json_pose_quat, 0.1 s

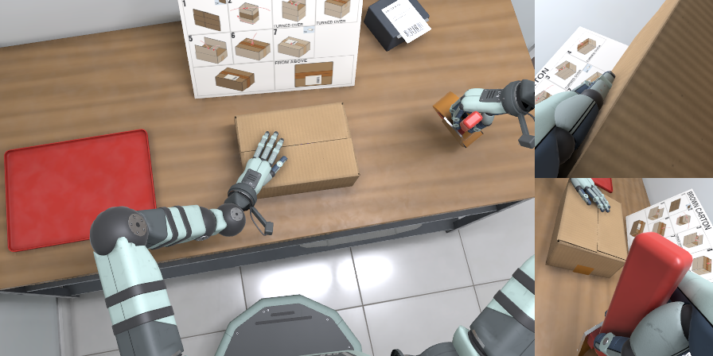R 542 -389 245, -16 3 -99, 55 83 -7, 14, tips 15 22 104, 20 48 105, 4 50 105, -10 44 102. L 542 24 56, 38 -21 -90, -77 47 -43, 25, tips 46 -88 62, 22 -120 81, 3 -129 85, -15 -122 82. Base. Camera 213 64 1222, 25 -3 -97, -11 -99 1
{"right": {"position": [0.542, -0.389, 0.245], "rotation": [0.081, -0.291, -0.953, 0.011], "gripper": 0.014, "thumb": [0.015, 0.022, 0.104], "index": [0.020, 0.048, 0.105], "middle": [0.004, 0.050, 0.105], "ring": [-0.010, 0.044, 0.102]}, "left": {"position": [0.542, 0.024, 0.056], "rotation": [0.115, -0.481, 0.848, -0.191], "gripper": 0.025, "thumb": [0.046, -0.088, 0.062], "index": [0.022, -0.120, 0.081], "middle": [0.003, -0.129, 0.085], "ring": [-0.015, -0.122, 0.082]}, "base": [0.000, 0.000, 0.000]}

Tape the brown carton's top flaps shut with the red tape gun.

{"right": {"position": [0.546, -0.391, 0.255], "rotation": [0.134, -0.379, -0.915, -0.040], "gripper": 0.000, "thumb": [0.014, 0.048, 0.094], "index": [0.017, 0.032, 0.097], "middle": [0.004, 0.038, 0.099], "ring": [-0.010, 0.041, 0.101]}, "left": {"position": [0.539, 0.028, 0.044], "rotation": [0.106, -0.482, 0.853, -0.171], "gripper": 0.010, "thumb": [0.046, -0.086, 0.064], "index": [0.022, -0.115, 0.086], "middle": [0.003, -0.120, 0.094], "ring": [-0.016, -0.118, 0.086]}}
